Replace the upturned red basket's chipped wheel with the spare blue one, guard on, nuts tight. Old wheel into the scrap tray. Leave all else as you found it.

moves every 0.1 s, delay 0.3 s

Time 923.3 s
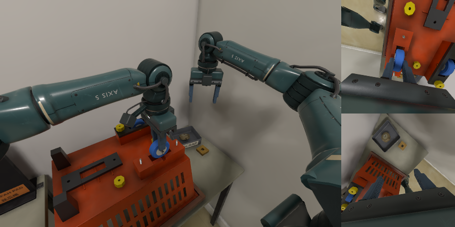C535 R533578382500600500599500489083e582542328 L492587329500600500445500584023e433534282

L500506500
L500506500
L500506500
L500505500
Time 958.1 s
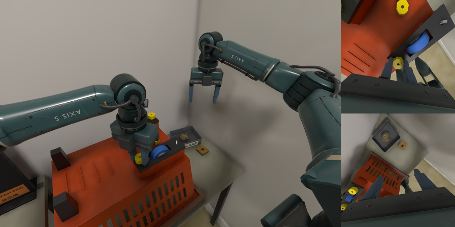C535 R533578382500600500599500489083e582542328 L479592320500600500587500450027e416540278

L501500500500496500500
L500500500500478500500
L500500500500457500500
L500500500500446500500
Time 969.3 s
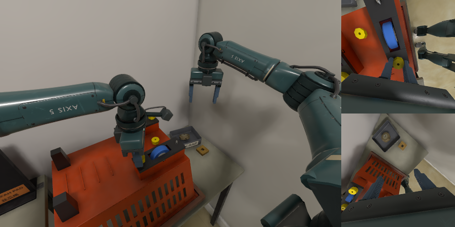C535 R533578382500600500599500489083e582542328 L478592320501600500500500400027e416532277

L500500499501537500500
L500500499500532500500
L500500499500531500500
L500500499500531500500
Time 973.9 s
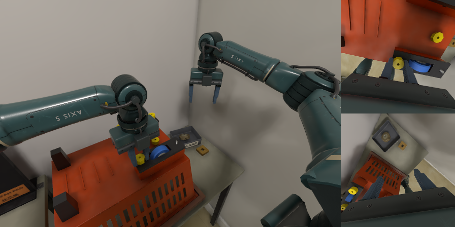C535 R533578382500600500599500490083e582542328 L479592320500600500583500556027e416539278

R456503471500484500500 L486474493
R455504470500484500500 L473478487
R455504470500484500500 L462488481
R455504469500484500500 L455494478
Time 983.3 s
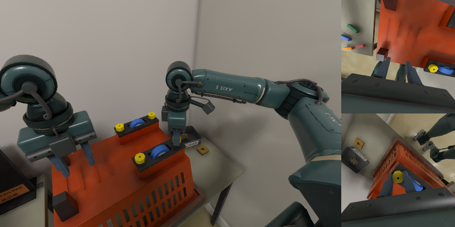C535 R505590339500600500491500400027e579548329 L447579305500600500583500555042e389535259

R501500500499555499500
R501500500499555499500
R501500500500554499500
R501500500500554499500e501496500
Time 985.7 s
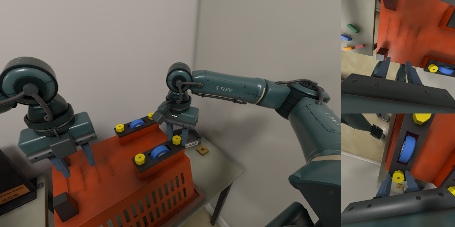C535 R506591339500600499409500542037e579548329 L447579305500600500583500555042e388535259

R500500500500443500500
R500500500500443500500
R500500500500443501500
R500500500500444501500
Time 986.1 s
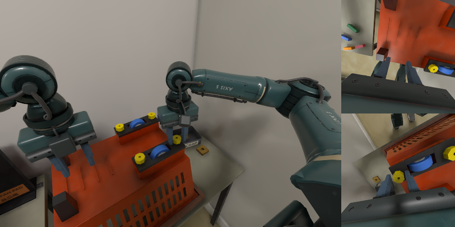C535 R506590339500600500407500464037e579547329 L447579305500600500583500555042e388535259

R500500500500444501500
R500500500500444500500e500498500
R500500500500444500500
R499500500500444500500
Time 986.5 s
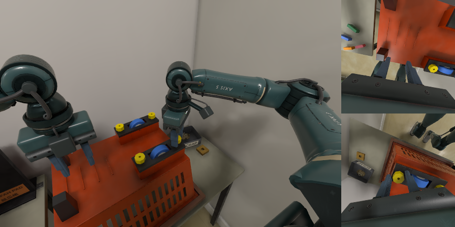C535 R506590339500600500471500404037e579548329 L447579305500600500583500555042e389535259

R500500500500443501500
R500500500500443501500
R500500500500444500500
R500500500500444500500
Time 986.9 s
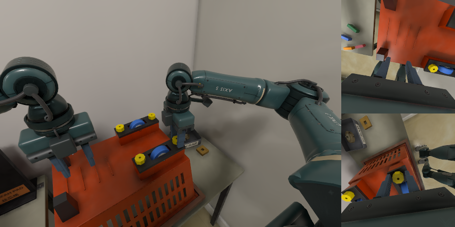C535 R506591339500600500548500412037e579548329 L447580305500600500583500555042e388535259

R500500500500444500500e501497500
R500500500500444501500
R500500500500443501500
R500500500500443500500
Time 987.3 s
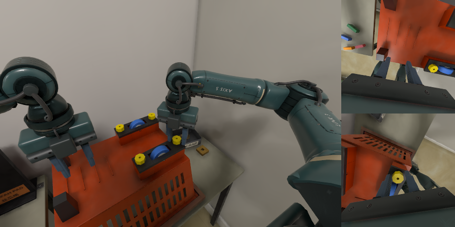C535 R506591339500600500597500474037e579549329 L447580305500600500583500555042e389535259

R500500500500444500500
R500500500500448500500
R500500500500466500500
hold
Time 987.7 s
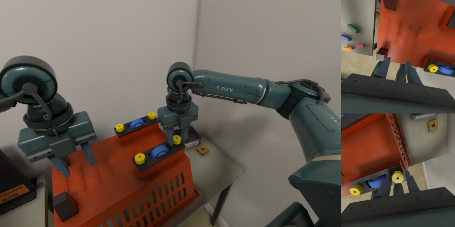C535 R506590339500600500585500553037e579548329 L447579305500600500583500555042e388535259

hold
R500500500500500500500
hold
hold
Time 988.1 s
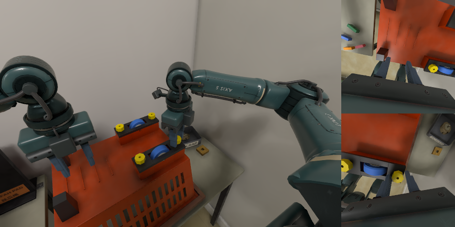C535 R506590339500600500549500587037e579549329 L447579305500600500583500555042e389535259

R500500500500500500487
hold
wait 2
R500500500500504500500
R500500500500523500500
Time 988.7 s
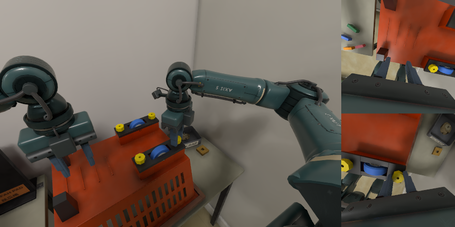C535 R505590339500600500549500587027e579549329 L447579305500600500583500555042e389535259

R500500500500543500500e500496500
R501500501500553500500
R501500501500555499500
R501500501500556499500
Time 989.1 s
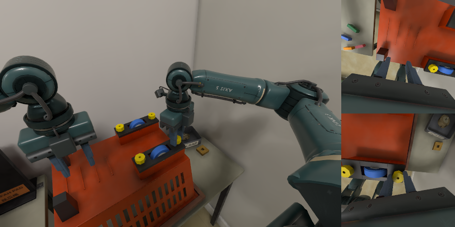C535 R505590339500600500567501575027e579549329 L447579305500600500583500555042e389535259

R501500501500557499500
R501500501500557499500
R501500501500557499500
R501500501500557499500
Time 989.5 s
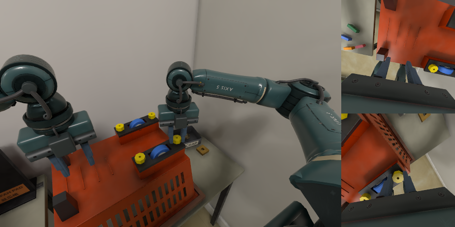C535 R505590339499600500600501506027e579548329 L447579305500600500583500555042e389535259

R501500501500557499500e501497500
R501500501500556499500
R501500500499557499500
R501500500499557499500
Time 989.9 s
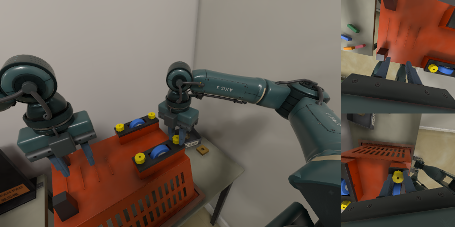C535 R505590339500600501573501432027e579548329 L447579305500600500583500555042e389535259

R501500500499556499500
R501500500499556499500
R501500500499556499500
R501500500500556500500e500496500
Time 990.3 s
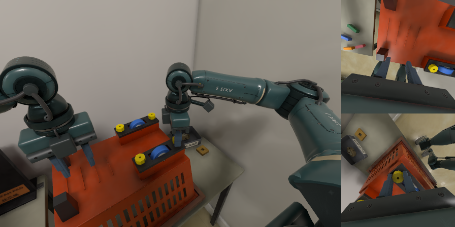C535 R505591339500600501501501400027e579548329 L447579305500600500583500555042e389535259

R501500500500556500500
R501500500499556500500
R501500500499557500500
R501500500499557499500
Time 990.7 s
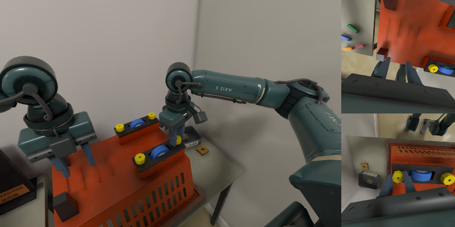C535 R505590339500600500429500430027e579548329 L447579305500600500583500555042e389535259

R501500500500556499500
R501500500500556499500
R501500500500557499500
R501500500499557499500e500497500
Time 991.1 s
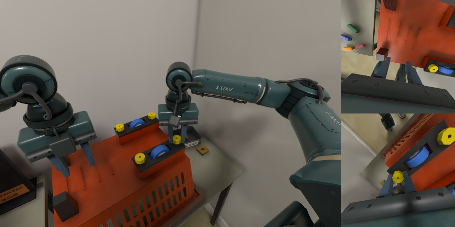C535 R505590339500600500400500493027e579548329 L447579305500600500583500555042e389535259

R501500500499556499500
R501500500499556499500
R501500500499553499510
R501500500499534499500
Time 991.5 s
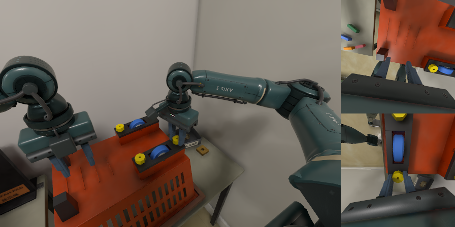C535 R505590339500600500426500567027e579548329 L447579305500600500583500555042e389535259

hold
R499500500500502500500
R499500500500496500500
R500500499500477500500
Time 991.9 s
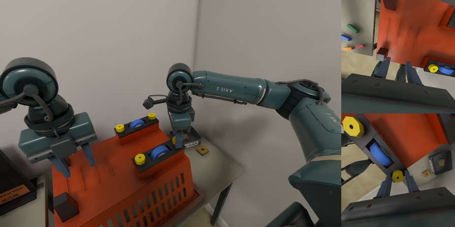C535 R506591339500600500485500599036e579548329 L447580305500600500583500555042e389535259

R500500500500457500500
R500500500500446500500
R500500500500444500500
R500500500500443501500e500496500
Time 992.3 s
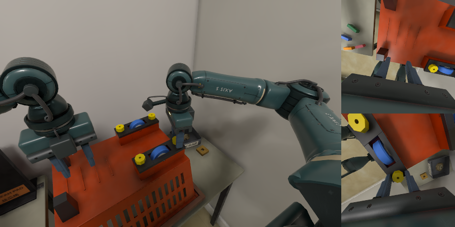C535 R506591339500600500466500594037e579548329 L447580305500600500583500555042e388535259

R500500500500443501500
R500500500500443500500
R500500500500444500500
R500500500500444500500
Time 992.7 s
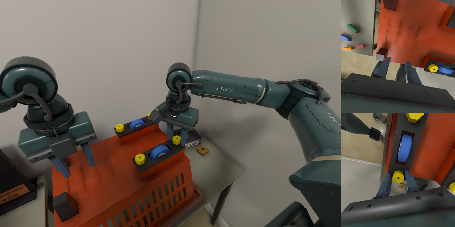C535 R506591339500600500414500551037e579548329 L447579305500600500583500555042e388535259

R500500500500444500500
R500500500500444501500
R500500500500443501500
R500500500500443501500e500497500
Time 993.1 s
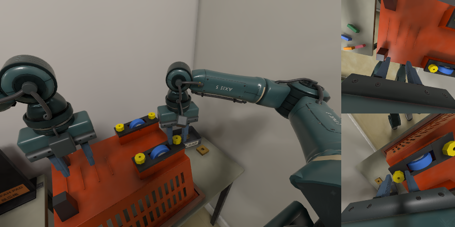C535 R506590339501600500407500463037e579548329 L447579305500600500583500555042e389535259

R500500500500443500500
R500499500500444500500
R500500500500443500500
R500500500500443501500
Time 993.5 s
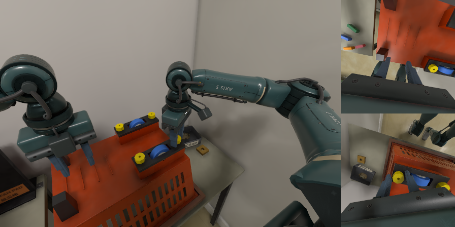C535 R506590339500600500463500407037e579547329 L447578305500600500583500555042e389534259

R500500500500444501500
R500500500500444501500
R500500500500443500500e500496500
R500500500500443500500
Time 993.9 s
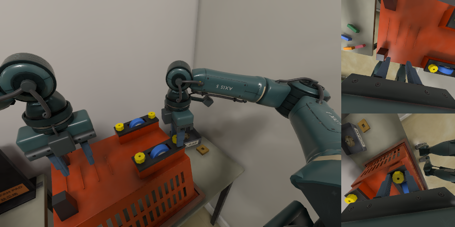C535 R506589339500600500532500405037e579547329 L447578305500600500583500555042e389534259

R500500500500444500500
R500501500500444500500
R500500500500443501500
R500500500500444501500
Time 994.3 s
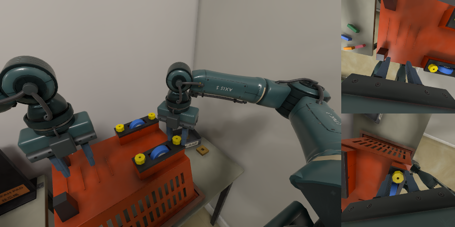C535 R506591339500600500594500467037e579548329 L447579305500600500583500555042e389535259

R500500500500444500500
R500500500500444500500
R500500500500446500500
R500500500500466501500
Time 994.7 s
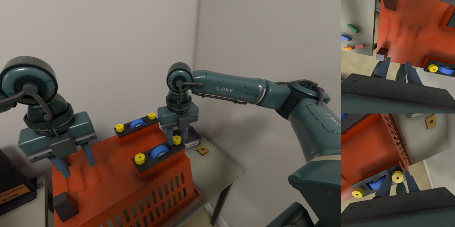C535 R506590339500600500589500545037e579549329 L447579305500600500583500555042e388535259

R500500500500486500500
hold
hold
R500500500500501500487
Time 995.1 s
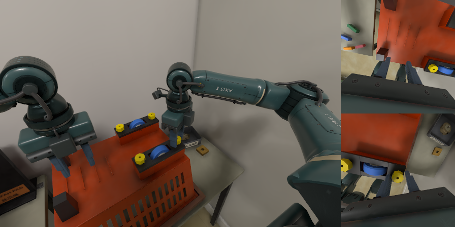C535 R506590339500600500549500587037e579549329 L447579305500600500583500555042e389535259

hold
hold
hold
R500500501500504500500
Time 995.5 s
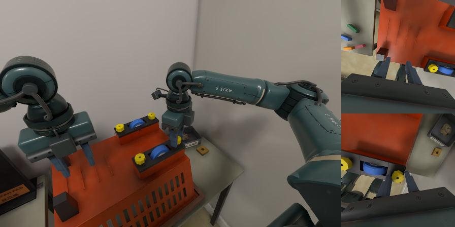C535 R506591339500600500547500588031e579549329 L447579305500600500583500555042e388535259

R500500501500522500500e500497500
R500500501500543500500
R500500501500555500500
R500500501500557500500
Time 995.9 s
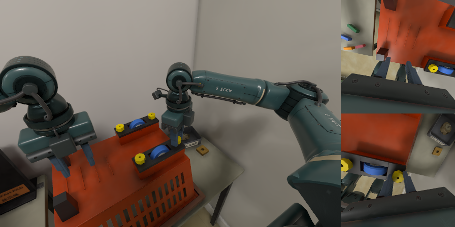C535 R506591339500600500552500586027e579549329 L447579305500600500583500555042e389535259

R500500501500557499500
R500500501500557499500e501498500
R501500501500558499500
R501500501500558499500
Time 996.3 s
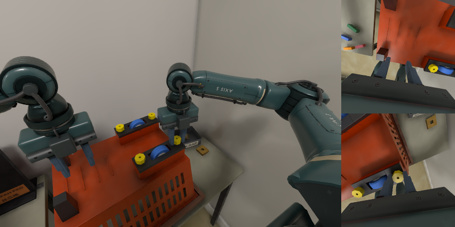C535 R505591339499600500596501528027e579549329 L447579305500600500583500555042e389535259

R501500501500558499500
R501500501500557499500
R502500501500557499500e501498500
R502500501500557499500
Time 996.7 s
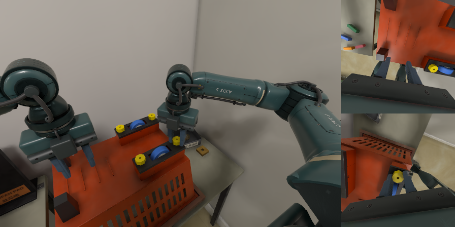C535 R505591339500600500586500449027e579549329 L447580305500600500583500555042e389535259

R502500501500558499500
R502500501499557499500
R502500500499557499500
R502500500499557499500e501496500
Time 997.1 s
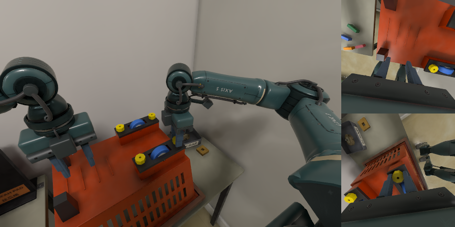C535 R505591339499600501523501403027e579549329 L447580305500600500583500555042e389535259

R502500500499557499500
R502500500499558499500
R502500499499558499500
R502500499499557499500
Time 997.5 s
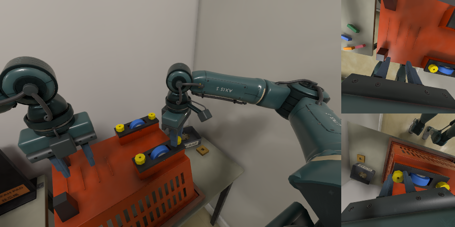C535 R505591339499600501446500416027e579548329 L447579305500600500583500555042e389535259

R502500499499557499500
R501500499498557499500
R501500499498557500500
R501500499499557500500
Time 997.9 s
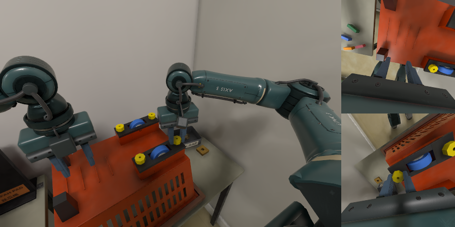C535 R505591339500600501404500472027e579548329 L447579305500600500583500555042e389535259

R501500499499557499500e501496500
R500500499499557499500
R500500499499556499500
R500500500499553500510
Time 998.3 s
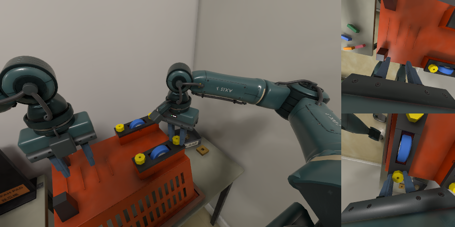C535 R506591339500600500419500559027e579549329 L447579305500600500583500555042e389535259

R500500500499534500500
R500500500500514500500
hold
R500500500500496499500
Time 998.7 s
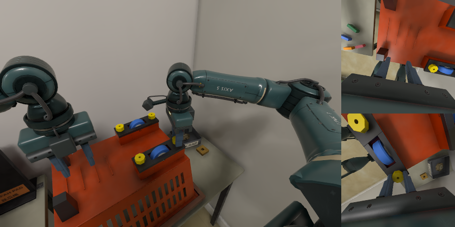C535 R506591339499600500482500598031e579548329 L447579305500600500583500555042e389535259

R500500500499477500500
R500500500500457500500
R500500500500446500500
R500499500500444500500
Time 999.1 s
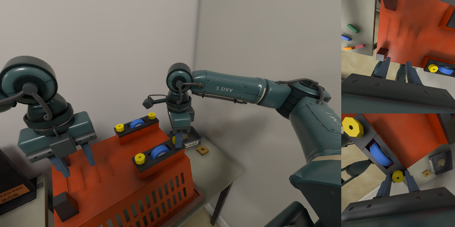C535 R506591339500600500482500598037e579548329 L447579305500600500583500555042e389535259

R500500500500444500500
R500500500500444501500e500496500
R500500500500444501500
R500499500500444501500
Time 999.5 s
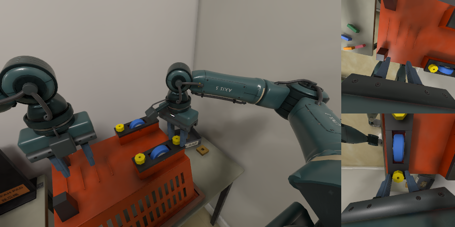C535 R506591339500600499420501559037e579548329 L447579305500600500583500555042e389535259

R500500500500444500500
R500501500500444500500
R500501500500443500500
R500500500500444501500
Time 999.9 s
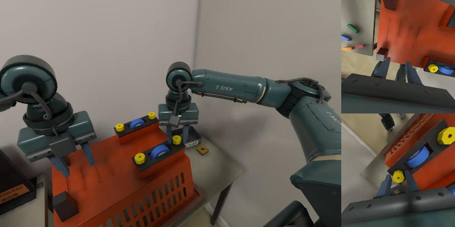C535 R506590339500600499401500484037e579547329 L447579305500600500583500555042e389535259

R500499500500444501500
R500500500500444501500e500496500
R500500500501444500500
R500500500501444501500
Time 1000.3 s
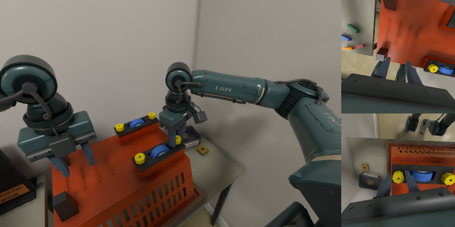C535 R506590339500600500443500418037e579548329 L447579305500600500583500555042e389535259

R500499500500444501500
R500500500500444500500
R500500500500444500500
R500501500500444500500
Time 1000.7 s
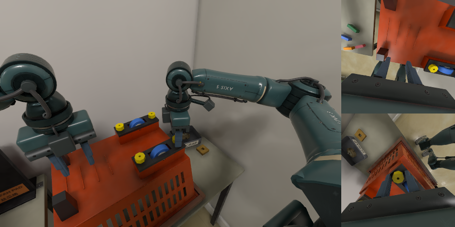C535 R506590339500600501510501401037e579547329 L447578305500600500583500555042e389535259

R500500500500444500500
R500500500500443500500e500497500
R500500500500443500500
R500500500500444500500
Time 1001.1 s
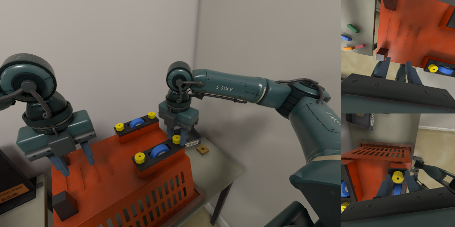C535 R506590339500600500584500446037e579548329 L447578305500600500583500555042e389535259

R500500500500444500500
R500500500500444501500
R500500500500444501500
R500500500500448500500
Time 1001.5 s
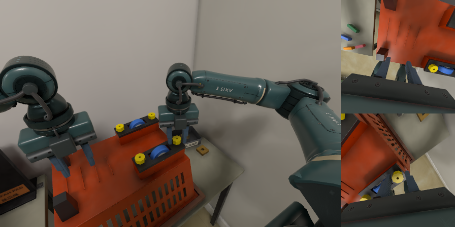C535 R506591339500600500597500523037e579548329 L447579305500600500583500555042e389535259

R500500500500466500500
R500500500500487500500
hold
hold
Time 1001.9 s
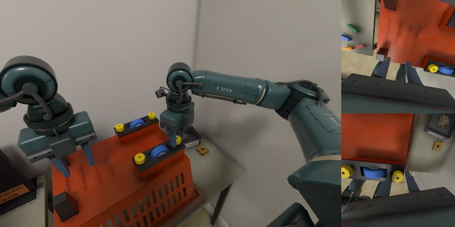C535 R506590339500600500555500583037e579549329 L447579305500600500583500555042e388535259

R500500500500500500486
hold
hold
hold
R500500501500504500500
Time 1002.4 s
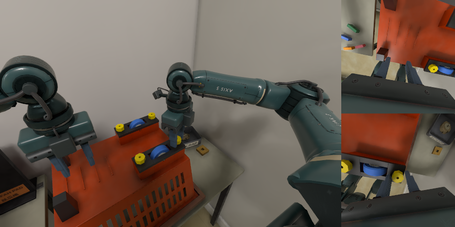C535 R506590339500600500551500586033e579549329 L447579305500600500583500555042e389535259

R500500501500523500500e500497500
R500500501500543500500
R500500501500555499500
R500500501500557499500
